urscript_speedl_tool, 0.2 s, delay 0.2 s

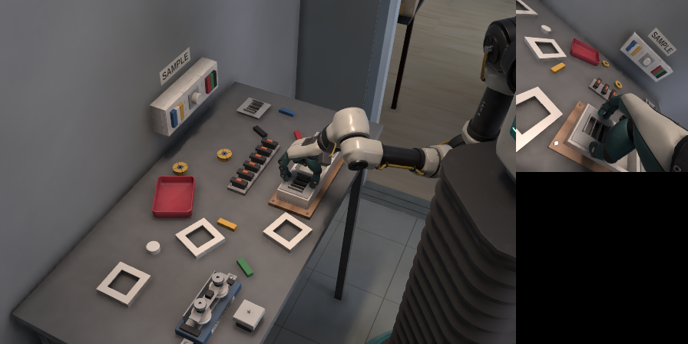R 104 980 1024, -1 100 0, -89 -1 46, 52, tips 15 14 124, 24 80 125, 7 81 125, -10 40 66, -21 39 60. Base. Camera 1042, 0 68 73, 100 0 0

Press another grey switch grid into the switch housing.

speedl(in_tool([-0.052, 0.059, -0.106, 0.00, 0.00, 0.00]), a=5)
rq_move(0)
set_thumb([0.004, -0.074, -0.017])
set_index([-0.005, 0.070, -0.008])
set_middle([-0.002, 0.102, -0.010])
set_ring([0.000, 0.000, 0.000])
set_little([0.000, 0.000, 0.000])
set_base([0.000, 0.000, 0.00])
